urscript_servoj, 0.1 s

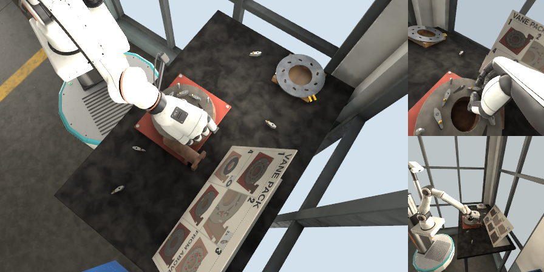R joints -9 18 107 44 32 -61, 656 222 46, -6 24 -97, 90 43 5, 11, tips 24 42 154, 25 88 157, 9 61 104, -14 59 91, -30 55 83. Torso joints 437. Base. Camera 940 62 881, -27 17 -95, 54 84 0
servoj([-0.1646, 0.3191, 1.8612, 0.7592, 0.5625, -1.0645])
rq_move(235)
set_thumb([0.024, 0.042, 0.154])
set_index([0.025, 0.088, 0.157])
set_middle([0.009, 0.061, 0.104])
set_ring([-0.014, 0.059, 0.091])
set_little([-0.030, 0.055, 0.083])
set_torso([0.437])
set_base([0.000, 0.000, 0.0000])

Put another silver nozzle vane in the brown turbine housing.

servoj([-0.1644, 0.3193, 1.8627, 0.7639, 0.5611, -1.0690])
set_thumb([0.024, 0.042, 0.155])
set_index([0.025, 0.087, 0.157])
set_middle([0.009, 0.062, 0.105])
set_ring([-0.014, 0.058, 0.093])
set_little([-0.030, 0.056, 0.084])
